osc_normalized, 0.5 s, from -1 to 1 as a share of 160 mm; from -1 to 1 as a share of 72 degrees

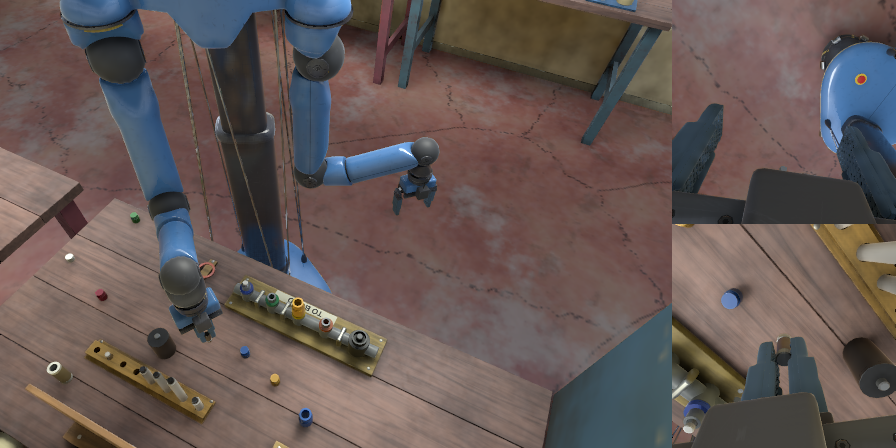R 524 -62 148, 8 4 -100, 49 -87 1, 12. L 105 500 80, 0 0 -100, 26 -97 0, 94. Base. Camera 986 176 1135, -61 7 -79, 7 100 3

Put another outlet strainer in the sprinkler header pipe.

[-0.120, 0.716, -0.029, -0.011, 0.025, 0.013, 0.82, 0.000, 0.000, 0.000, 0.000, 0.000, 0.000, -1.00, 0.000, 0.000, 0.000]
